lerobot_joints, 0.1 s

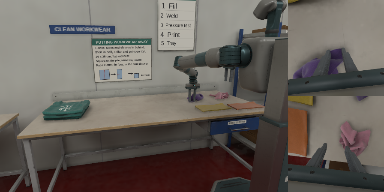R joints 90 36 -89 83 90 -91 -44, 697 -244 997, 0 0 -100, 100 0 0, 60. L joints 84 19 -108 69 91 -69 -129, 711 123 819, 0 0 -100, 0 100 0, 36. Torso joints 738. Base. Camera -812 908 1285, 95 -19 -24, -20 -98 -2
{"right_j1.pos": 90.0, "right_j2.pos": 36.1, "right_j3.pos": -88.9, "right_j4.pos": 82.7, "right_j5.pos": 89.6, "right_j6.pos": -90.9, "right_j7.pos": -43.7, "right_grip.pos": 47, "left_j1.pos": 83.7, "left_j2.pos": 18.9, "left_j3.pos": -107.5, "left_j4.pos": 69.1, "left_j5.pos": 91.2, "left_j6.pos": -69.4, "left_j7.pos": -129.0, "left_grip.pos": 28, "t1.pos": 737.8, "forward.pos": 0.0, "left.pos": 0.0, "turn_left.pos": 0.0}

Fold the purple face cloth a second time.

{"right_j1.pos": 90.0, "right_j2.pos": 36.1, "right_j3.pos": -88.9, "right_j4.pos": 82.7, "right_j5.pos": 89.6, "right_j6.pos": -90.9, "right_j7.pos": -43.7, "right_grip.pos": 47, "left_j1.pos": 83.7, "left_j2.pos": 18.9, "left_j3.pos": -107.6, "left_j4.pos": 69.3, "left_j5.pos": 91.0, "left_j6.pos": -69.2, "left_j7.pos": -128.8, "left_grip.pos": 28, "t1.pos": 737.8, "forward.pos": 0.0, "left.pos": -0.2, "turn_left.pos": 0.0}
